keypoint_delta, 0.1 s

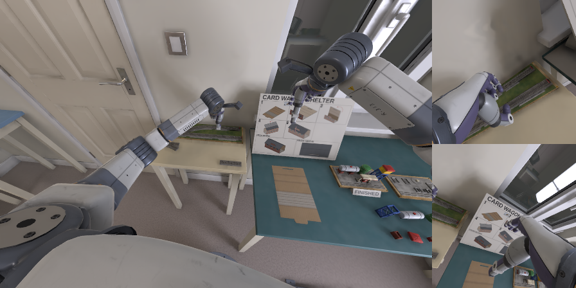R 272 299 428, 0 100 0, 31 0 95, 96, tips 15 -12 123, 21 106 124, 4 106 125, -13 107 122, -28 104 102. L 19 490 575, 3 100 -4, -13 -3 -99, 20, tips 17 -23 106, 17 -71 108, 6 -44 70, -10 -41 61, -22 -40 55. Camera 607, 0 74 67, 100 0 0

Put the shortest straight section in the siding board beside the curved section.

R500500500 L497500471499500493501500502t500500500i499500499m500500503r500500502l501501504
